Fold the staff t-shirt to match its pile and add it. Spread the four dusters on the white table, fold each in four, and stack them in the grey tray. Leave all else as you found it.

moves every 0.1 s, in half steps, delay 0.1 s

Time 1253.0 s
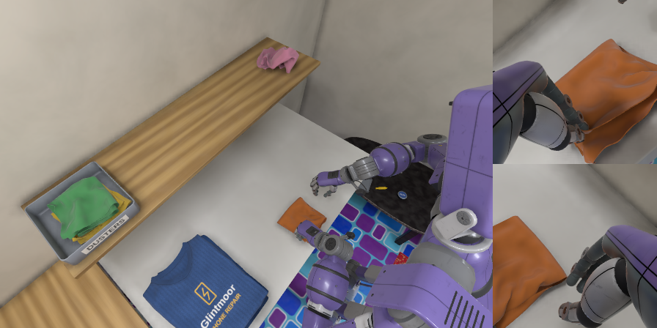C556 R576738373498600493404500529024t515527625i521567625m504567625r487567621e671693397 L558754335499600507560507421000t514457624i522451625m504452626r487452622e545716242

L504500496t501524501i498477501m501481500r500481500
L504500496t501523502i498480500m501486500
L504500496t500509501i499492500m500494500r500494499e497496497
L506498494i500499500e497496497
L506496494t500499500i500502500e499498496
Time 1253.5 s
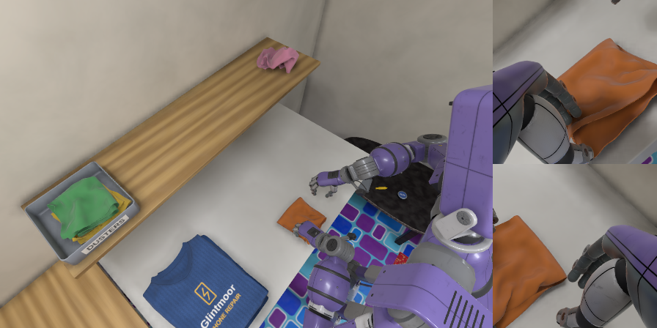C556 R576738373498600493404500529035t515522625i521572625m504572626r487573621e671693397 L559754334499600507560507421037t515480624i521426625m504428625r487429622e545716241

L507496493t500499500e502500496
L507494493
L506488494
R499500501 L504482496
R494502503 L499474501
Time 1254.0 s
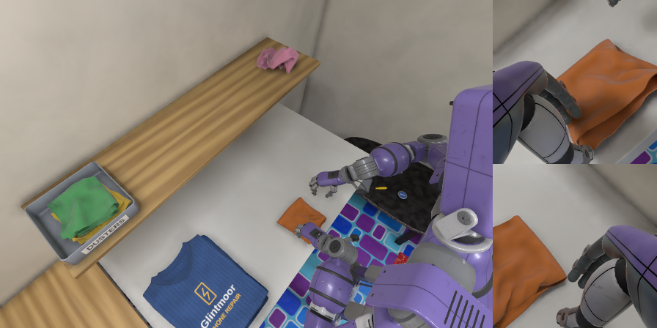C556 R576738373498600493404500529035t515522625i521572625m504572626r487573621e671693396 L561753333498600507560507421036t515479625i521428625m504428625r487428622e545715241

R489502503 L493468507
R482504504 L484468512500502497500
R474506502500504500500 L475474521499506496500
R463512499501506499500 L464482532497508494500
R455514499500508497500 L454486544496508493500e462480533
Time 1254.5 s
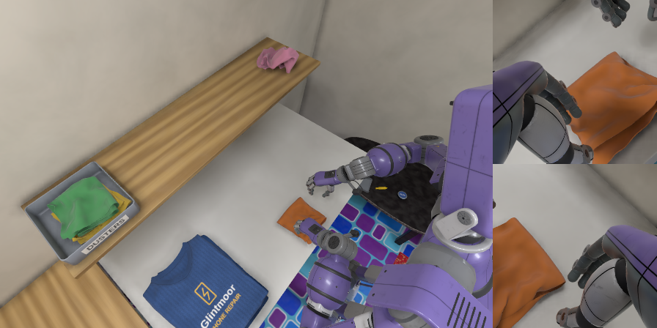C556 R573739374498600493405500530035t515522625i521572625m504572626r487573621e668695396 L558746335500600507559506420035t515479625i521428625m504428625r487428622e542714244

R452516499499508499500 L449490548497510491500
R455518496499508499500 L451494547497510494500
R463518496500506500500 L457500541499508496500
R466520496500504500500 L461506540499506496500
R469522499500504500500 L464514537497506497500
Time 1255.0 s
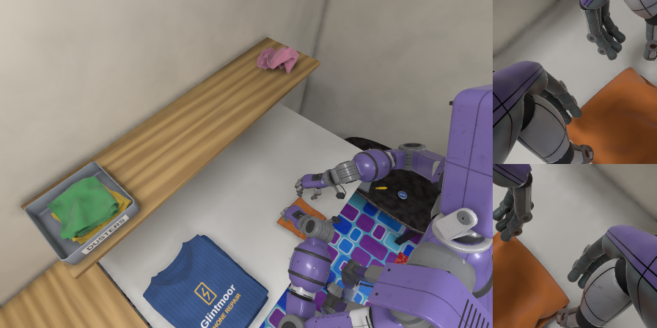C556 R561743373499600492407502536035t515522625i521572625m504572626r487573621e656702393 L546744346506600504553500415035t515479625i521428625m504428625r487428622e535709252

R470522498499504499500 L468520536497506497500
R477520497500504497500 L475520529499504499500
R484516498 L481518521500504500500
L491510511
L497504503500500500500
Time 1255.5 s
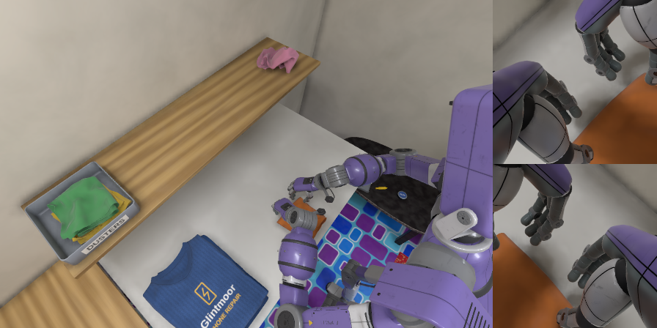C556 R555748372501600492408504539035t515522625i521572625m504572626r487573621e649706390 L539748354508600501549497413035t515479625i521428625m504428625r487428622e533708258

L500500500
hold
R500502500
R500506500 L500504500
R500510500 L500510500
R499514499499502501500 L500516500
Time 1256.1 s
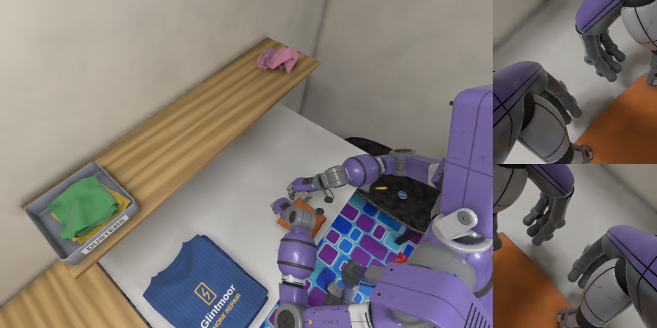C556 R555749372500600492408503539035t515522625i521572625m504572626r487573621e649706390 L539749355508600501549497413035t515479625i521428625m504428625r487428622e533709259

R499520499 L500520500
R500522500 L500522500
R501522501 L497522500
R500518500 L497518500
R500514500 L500514500
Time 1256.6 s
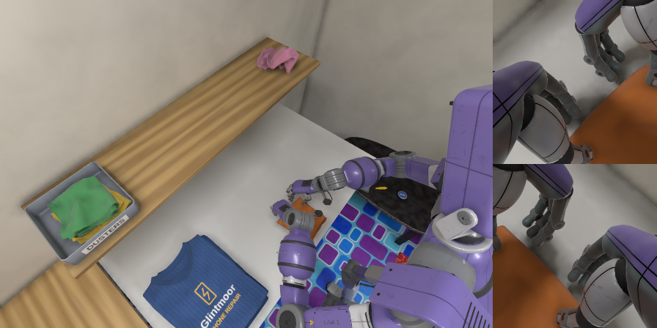C556 R555754372500600491408503540035t515522625i521572625m504572626r487573621e650707388 L539754355508600501548497413035t515479625i521428625m504428625r487428622e535710258

hold
hold
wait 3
R500502500
R500504500 L500504500
R500506500 L500508500
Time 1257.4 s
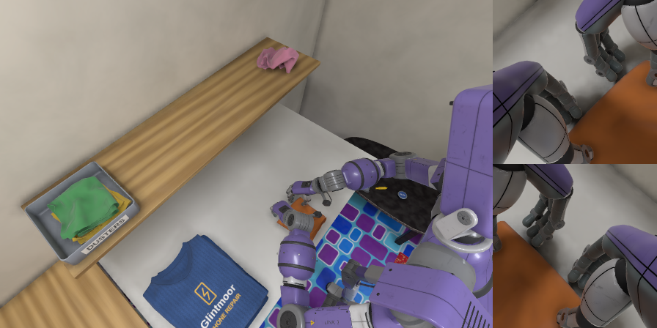C556 R555755372500600492408503540035t515522625i521572625m504572626r487573621e650708388 L539755355508600501548497413035t515479625i521428625m504428625r487428622e535710258

R500506500 L500510500
R501508499 L500508500
R501508499 L501508501
R499506499 L503508500
R499506499 L501510499
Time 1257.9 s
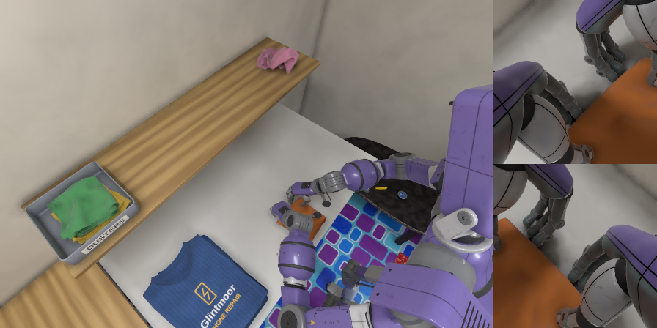C556 R555757372500600492408503540035t515522625i521572625m504572626r487573621e650708387 L539757355508600501549497413036t515479625i521428625m504428625r487428622e536711258

R500506500 Lt500499500
R500508500
Rt500500499
Lm501501500
hold
Rt500501500
hold
Rt500502501i500497500m500498501r500498500 Lt500497500i500503500m500503500r500503500
Rt500504500i500495500m500496500r500495500 Lt500495500i500505500m499505500r500505500
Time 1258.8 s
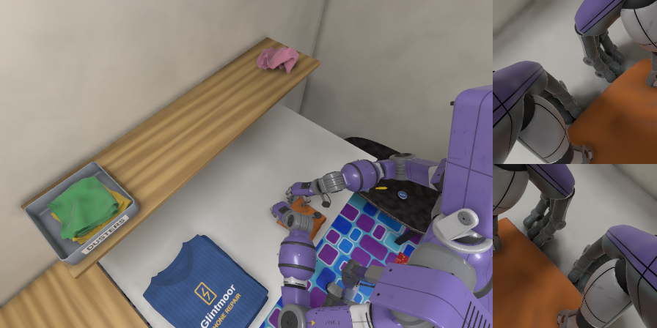C556 R554757372499600492408503540036t515521624i521572625m504571625r487573621e650709387 L539757355508600501548497413035t515479624i521428625m505428625r487428622e536711258

Rt500505500i500495500 L500508500
Rt500506500i500495500m500495500r500495500 Lt500495500i500505500m500505500r500505500
Ri500495500m500496500r500495500 Lt501499500i500505500m500505500r500505500
Rt501506500i500495500m500496500r500495500 Li500505500m500505500r500505500
Rt501507500i500495500m500496500r500495500 Li500505500m500505500r500505500
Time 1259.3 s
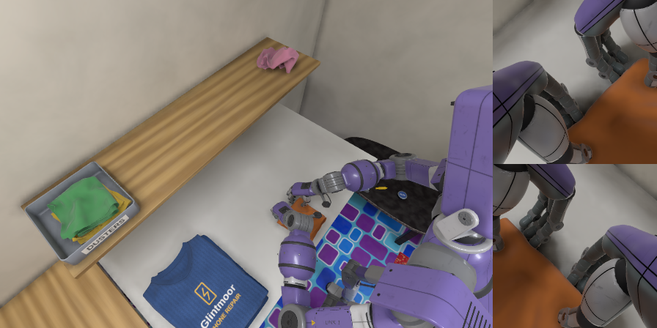C556 R555757372500600491408503539027t514523625i521565625m504566625r487566621e650709387 L539757355509600501548497413027t514477625i521435625m504435625r487435622e536711258

Rt500502500i500495500m500496501r500495500 Li500505500m500505500r500505500
Ri500494500m500496501r500495500 Li500505500m500505500r500505500
R501506501i500494500m500495500r500495500 Li500506500m500505500r500505500
R501506501i500494499m500494499r500495500 Li500506500m500505500r500505500
Ri500493499m500494499r500495500 Li500507500m500505500r500505500
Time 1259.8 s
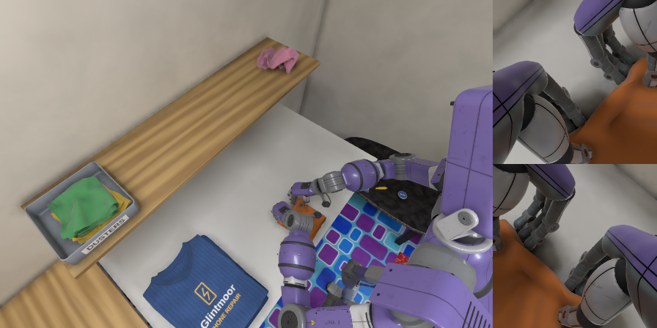C556 R554757372500600491408503539019t515524625i521557626m504560626r487558621e650709387 L539757355509600501548497413020t515478625i521442626m504443625r487443622e536711258

Ri500493499m500495500r500495500 Li500507499m500506500r500505500
R500508500m500496500r500495500 Li500508498m500506499r500506500
Ri500494498m500496500r500495500 Lm500507499r500506500
Rm500495500r500495500 L500508497t501487498i500506498m500503498
Ri500495499m500495500 Lt503469491i498513494m501507496
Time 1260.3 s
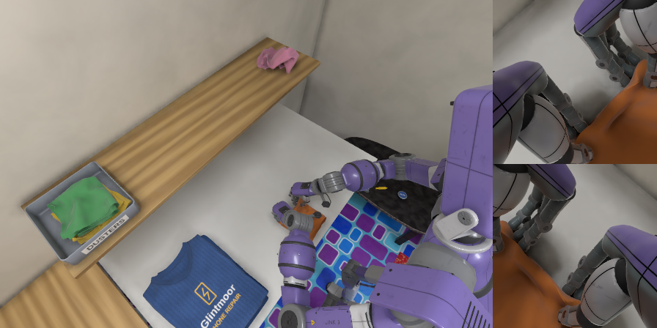C556 R554757372500600491408503540013t515524625i521551626m504552625r487550622e650709387 L539757355508600501548497413013t515479625i521451625m504450626r487451622e536711258

Rt500507499i499500500m499500500 Lt505455481i497522488m501511493
Rt502524494i498491496m500496497 L499508499500500500500t505458479i498522487m501512493
Rt504539485i497481491m501491494 Li499523487
Rt506546477i497475487m502488493 Lt505459479m498512494
Rm501488493 Lt505459478i497524486m499514493
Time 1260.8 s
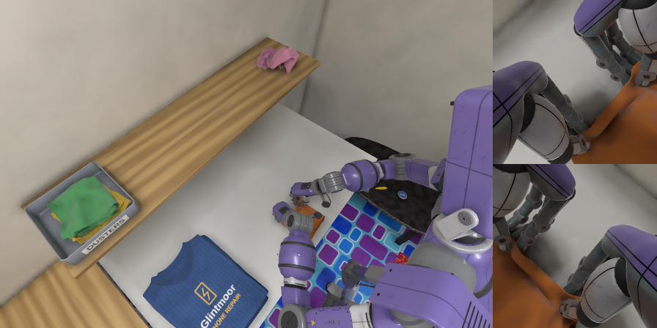C556 R554758372500600491408503539000t516534624i521549625m504549625r487547622e650709387 L539757355509600501548497412001t516469623i521454624m506452624r487453622e536711258

Ri497474486m502487493 L499510499t505457478m500514493
R503508503t505540478i496473485m503486493
hold
Rt505541477m502486492 Lt505456477
Rt505542477m502486492
hold
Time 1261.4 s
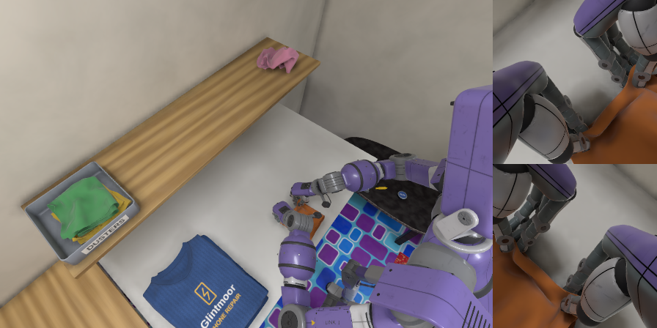C556 R554758372499600491408503540000t517535623i522549625m504548625r487547622e650709387 L539757355509600501548497412000t516468624i521454624m504454625r487453622e536711258

L497508497
hold
L499510499
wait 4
R501508501
L497508497
hold
hold
R504502502 L502504496
R506494500 L503498494
R506486497500498497500 L506488492499498501500
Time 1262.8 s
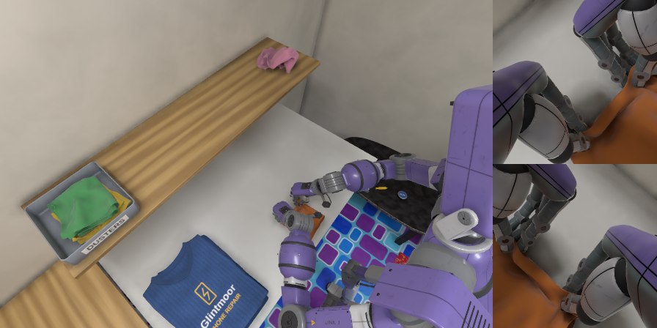C556 R555757372500600491408503539000t517535623i522550625m504548626r487547622e650709387 L539757355509600501548497412000t516468624i521454624m504453625r487453622e536711258

R506478497500496497500 L506480492499496501500
R504472499500496500500 L506474494
R503470500501498501500 L503472497501498501500
R500470500503498503500 L500472500503498503500
R500472500504500504500 L500474500503500506500
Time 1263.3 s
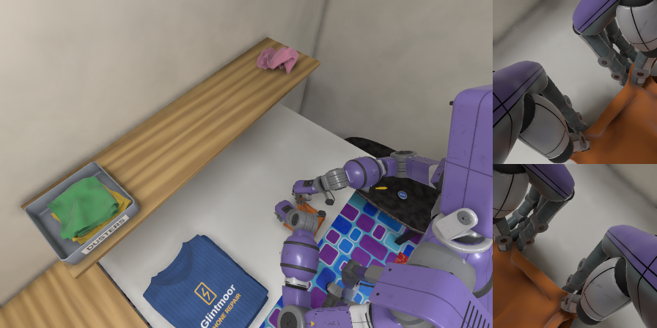C556 R556751371500600492407503537000t517536623i522550626m504548625r487547622e651707389 L541751354508600502550498414000t516468624i521453624m504454625r487453622e536711257

R500472500504500504500 L500472500503500506500
R500472500504500504500i496472484 L500472500504500504500
R499478501504500504500 L499478501
R499484501 L499484501501500501500
R499492501
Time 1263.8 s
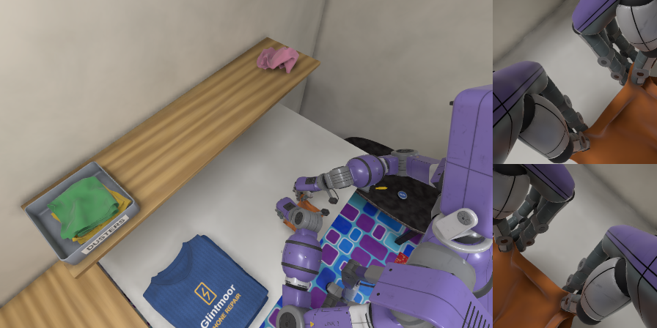C556 R555744371496600496407498537000t517536623i521550626m504548625r487547622e651706390 L540745354504600505550502414000t516468624i521453625m504454625r487453622e535710257

hold
L500500500
hold
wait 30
R499488501503500503500 L499488501503500503500
R497476503503500506500 L496476504504500504500
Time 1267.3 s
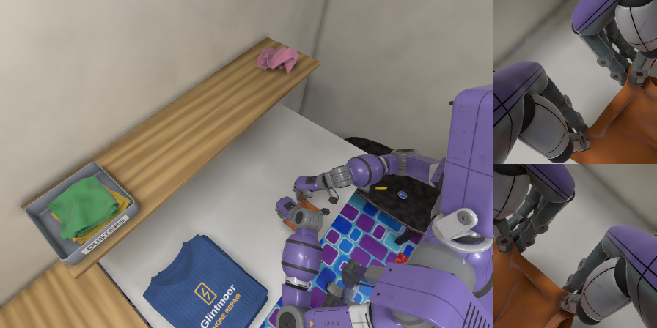C556 R555743372496600496407498537000t517536623i521550626m504548625r487547622e651706390 L540744354504600505550502414000t516468624i521453625m504454625r487453622e534710258

R493460504504500507500 L493460504507500507500
R490452507507498507500 L491450505508500509500
R489446505508498509500 L489446505507500510500e481484507
R489448505507500510500e490486512 L489446505507500510500
R486448502507500510500e486486511 L487448504507500507500
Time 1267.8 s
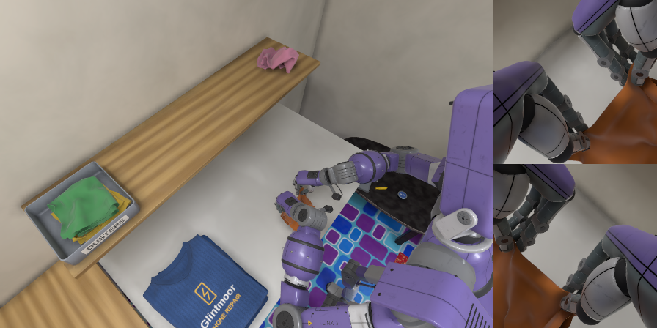C556 R553732373489599501407489536000t517536623i521550626m504548625r487547622e650704392 L538732356496599511550512414000t516468624i521453625m504454625r487453622e532707258

R483450500508500509500e480488508 L484450501507500507500
R480450494507500507500 L479450495507500507500
R476452489506500506500 L476452489505500509500
R471450487507500507500 L472452485507500507500
R469454482507500507500 L469452482506500506500
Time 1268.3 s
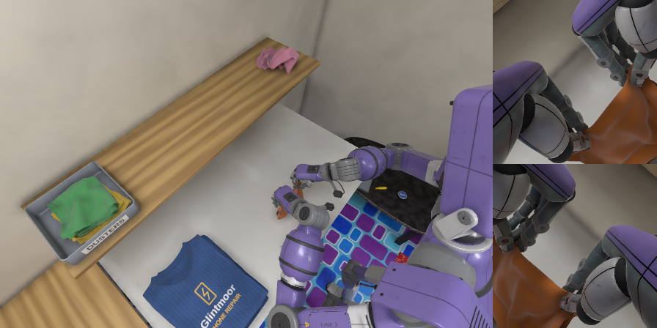C556 R547719372482598507409480535000t517536623i521550626m504548625r487547622e643701393 L533719355489598517549520415000t516467624i521452625m504454625r487453622e528703258

R467454479505500509500 L467454479506500506500
R468458478504500507500 L467458479505500509500
R479474487504500504500 L479474487
R492490494 L492490494
hold
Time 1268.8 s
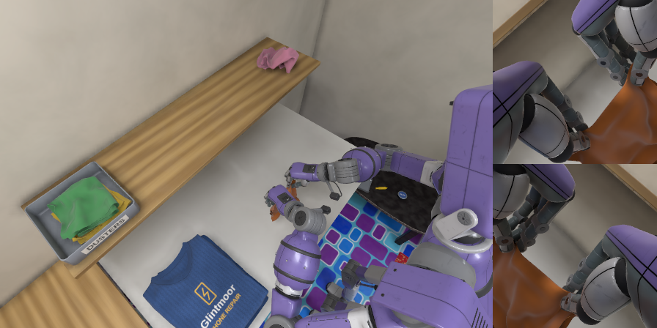C556 R540710368477597512410474534000t517536623i521550626m504548625r487547622e632700392 L525710351484596521548526416000t517467624i521452625m504454625r487453622e524698253

hold
hold
hold
hold
hold
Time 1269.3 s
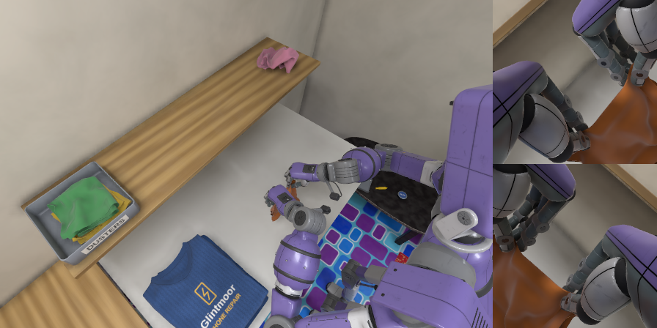C556 R540709368476596512410474534000t517536623i521550626m504548625r487547622e632700392 L525709351484596521548526416000t517467624i521452625m504454625r487453622e524697252

hold
hold
hold
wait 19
R493484496501500501500 L493484496501500501500
R485464490504500504500 L483464491503500503500
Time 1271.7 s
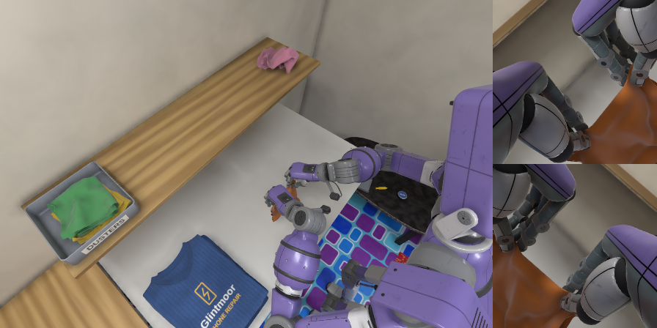C556 R540709368476596512410474534000t517536623i521550626m504548625r487547622e632700392 L525709351484596521548526416000t517467624i521452625m504454625r487453622e524697252

R474440484506500506500 L475442485506500506500
R468426481507500507500e438470498 L468428481507502507500
R465416478508500509500e431462497 L464416479508502509500
R467416477508500509500e432460493 L465416478508500509500
R465416478507500510500e434458488 L465416478508500509500
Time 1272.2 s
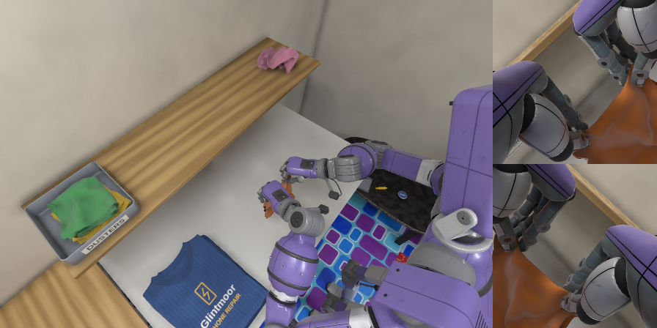C556 R533692364471594517412466533000t517536623i521551626m504548625r487547622e619695391 L518692347479594527545534418000t517465624i521451625m504457624r487453622e520690249

R465416478507500510500e437454488 L465416478508500509500
R468418478508500509500 L465420478507500507500e483454483
R467416477508500509500e445434492 L467418477507500507500
R469416477507500510500e456410506 L469416477508500509500
R472414477505500509500e466388516 L471414478508500509500
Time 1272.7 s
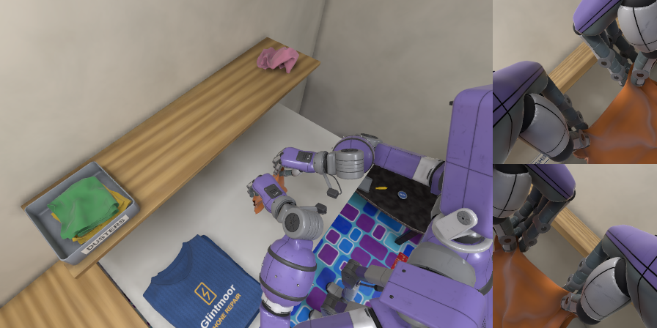C556 R523670358463590523415457530000t517537623i521551626m504548625r487547622e603682388 L509670341472590533543542420000t517465624i521451625m504457624r487453622e516679245

R475414480507500507500e474380513 L474414478505500509500
R475414480507500507500e482380504 L475414480505500509500
R477414478505500509500e490378498 L477414478507500507500
R478410477505498509500e492390491 L477414478507500507500
R481410480505498509500e489420483 L478412477507500507500
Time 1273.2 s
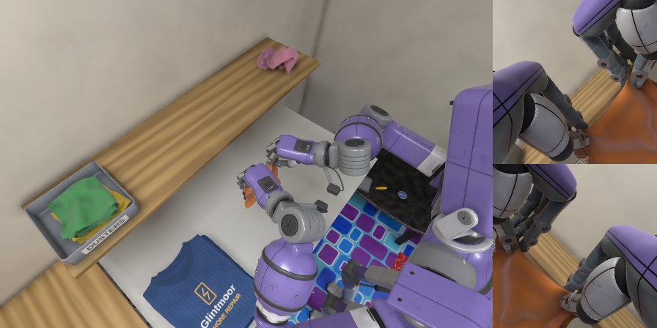C556 R517648353457586529418450528000t517537623i522551626m504548625r487547622e597652390 L502648336466586538539550423000t517465624i521451625m504457624r487453622e513669243

R482416481505500509500e485444476 L481416480507500507500
R485428484504500507500 L485428484506500506500
R490448487504500504500 L490450490503500506500
R494474494 L494472494
R499490499
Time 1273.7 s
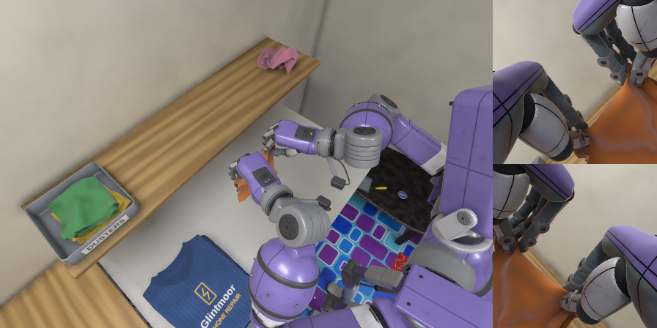C556 R513630349453582532421445525000t517537623i522551626m504548625r487547622e594636385 L497630332461582542536555425000t517465623i521450625m504457624r487453622e511661245

hold
hold
hold
hold
hold
hold
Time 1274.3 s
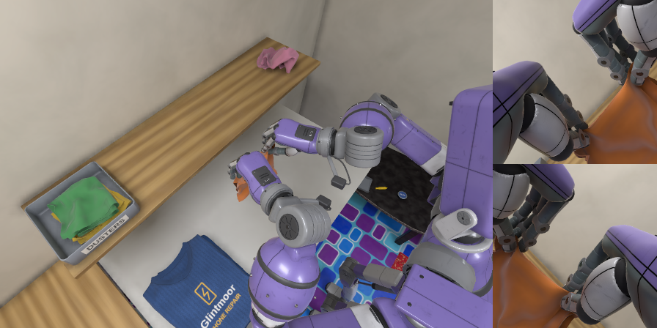C556 R513629349453582532421444525000t517537623i522551626m504548625r487547622e593635384 L497630331461582542536556425000t517465623i521450625m504457624r487453622e511660246

B501502500
B502505500
B504509500
B506513500
B508517499
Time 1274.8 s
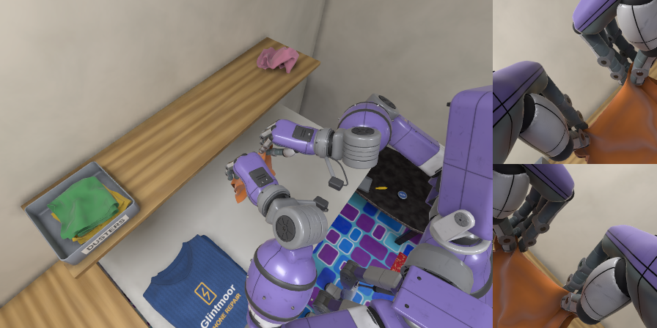C556 R510629348453582532421444525000t517537623i522551626m504548625r487547622e592635384 L495630330461582542536556425000t517465623i521450625m504457624r487453622e509660245

B509521499
B510524499
B511527500
B513529500
B514532499
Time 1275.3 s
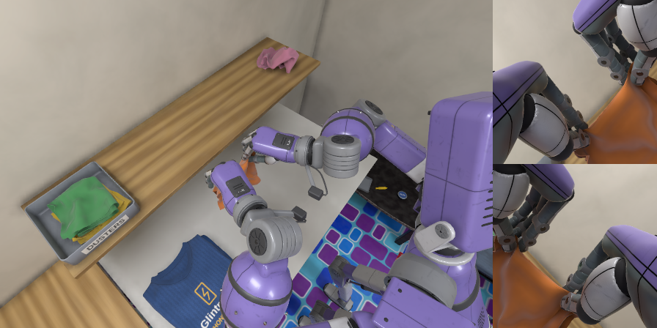C556 R499629342453582532421444525000t517537623i522551626m504548625r487547622e581635378 L484630325461582542536556425000t517465623i521450625m504457624r487453622e498660240

B515535499
B516537499
B517539499
B517539499
B517540499
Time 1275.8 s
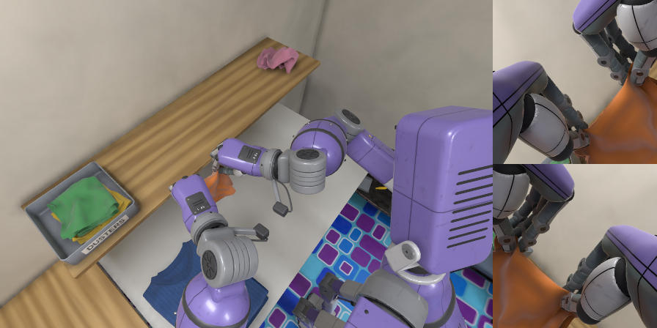C556 R481629334453582532421444526000t517537623i522551626m504548625r487547622e563635370 L465630316461582542536556425000t517465623i521450625m504457624r487453622e480660231

B518540499
B518541499
B518540500
B517540499
B517539499
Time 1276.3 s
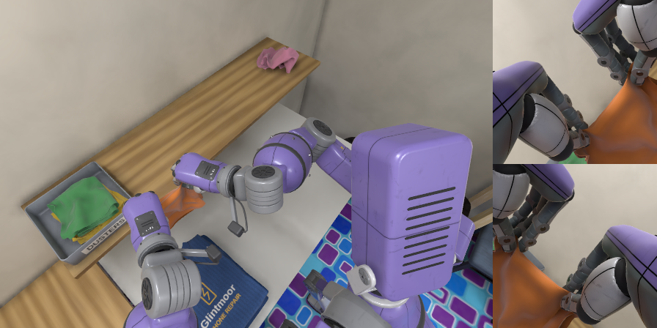C556 R460629324453582532421444526000t517537623i522551626m504548625r487547622e543635360 L445630307461582542536555425000t517465623i521450625m504457624r487453622e460660222

B516537499
B515536500
B514534499
B513530499
B513528499
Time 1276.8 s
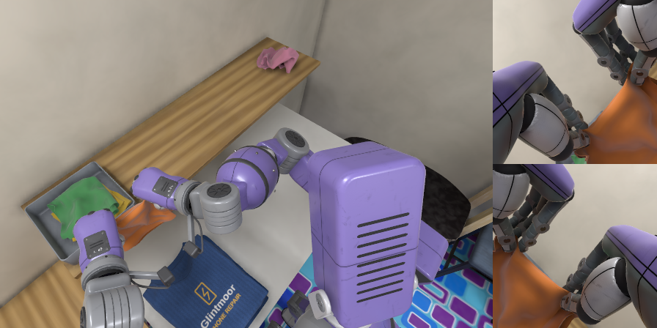C556 R442630316453582533421445526000t517537623i522551626m504548625r487547622e525635351 L427630298462582542536555425000t517465623i521450625m504457624r487453622e441660213

B511525500
B510522500
B508519500
R503500500 B507515499
B505511499
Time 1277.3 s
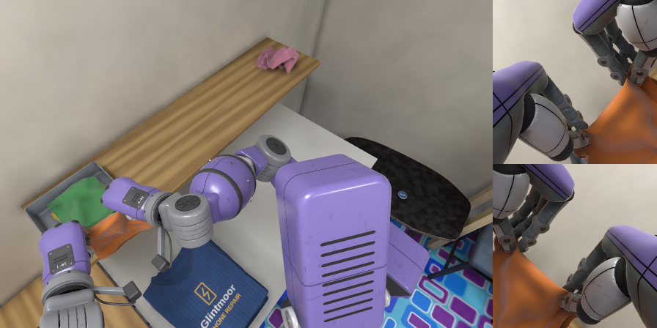C556 R431630310453582533421445526000t517537623i522551626m504548625r487547622e513635345 L415630293462582542536555425000t517465623i521450625m504457624r487453622e428660208

B503507500
hold
hold
hold
hold
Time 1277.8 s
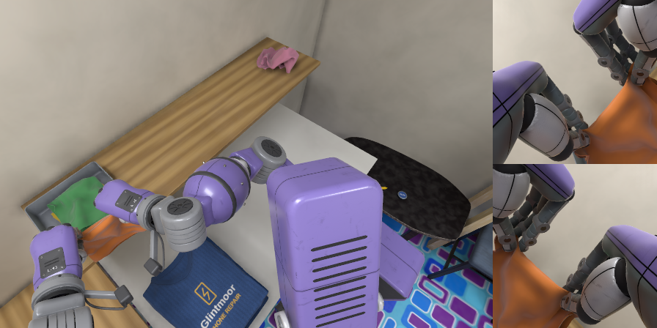C556 R429630309453582533421444526000t517537623i522551626m504548625r487547622e510636344 L413630292462582542535556425000t517465623i521450625m504457624r487453622e425660206

hold
hold
hold
hold
hold
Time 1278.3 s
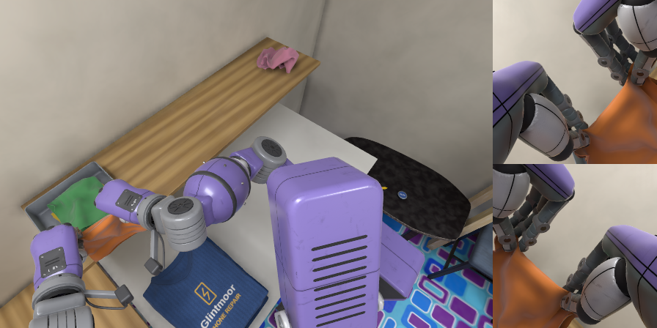C556 R428630309453582533421444526000t517537623i522551626m504548625r487547622e510636344 L413630292462582542535556425000t517465623i521450625m504457624r487453622e425660206

hold
hold
hold
hold
hold
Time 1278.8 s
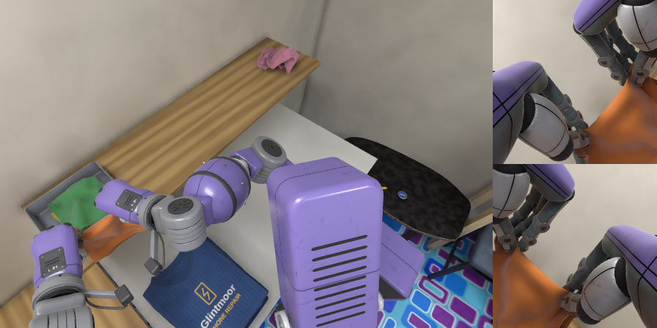C556 R428630309453582533421444526000t517537623i522551626m504548625r487547622e510636344 L413630292462582542535556425000t517465623i521450625m504457624r487453622e425660206

hold
hold
R491502505499500499500 L493502504499500499500
R481506509497498497500 L484506510497498497500
R471510516496498496500 L476508518496498496500
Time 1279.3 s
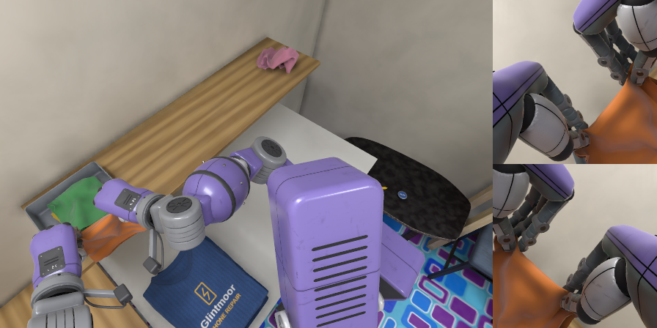C556 R427630310454583532421445527000t517537623i522551626m504548625r487547622e509636344 L412630293462583542536555424000t517465623i521450625m504457624r487453622e425660206

R465512525496498496500 L470512523496498496500
R463512527494498494500 L465512527494498494500
R462512530494500494500 L464512529494498494500
R465512530494500494500 L464512529494500494500
R467514529494500494500 L465514530496500493500
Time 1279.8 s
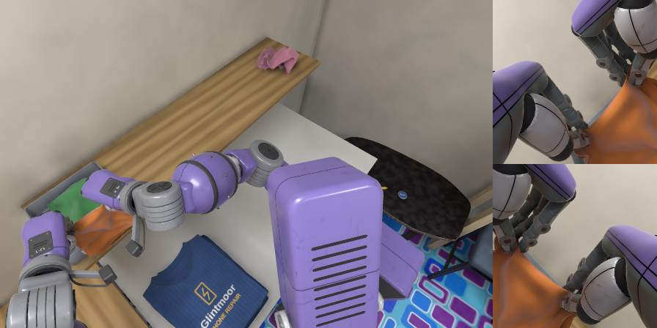C556 R419633316458586528418451528000t517537623i522551626m504548626r487547622e508638343 L404633299466586537540549423000t517465624i521450625m504457624r487453622e424660212

R467514529496500496500 L465516530497500494500
R465518530496500496500 L465518530496500496500
R467520529497500497500 L465520527496500496500
R467520526497500497500e494502494 L467520529497500497500
R467520526497500497500 L468520527497498497500
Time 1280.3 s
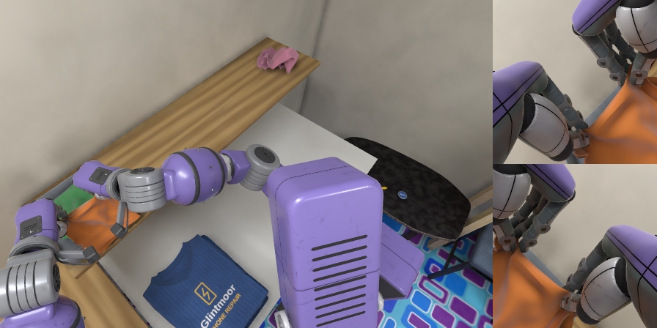C556 R410638324462589525415456530000t517537623i522551626m504548626r487547622e506640341 L395638306471589534542544421000t517465624i521450625m504457624r487453622e424660219

R467522529496500496500 L468522527496500496500
R468524527496500496500 L468522527496500496500
R468524527497500497500 L468524527497500497500
R470524526497500497500 L470526526497500497500
R468526527497500497500 L470528526497500497500
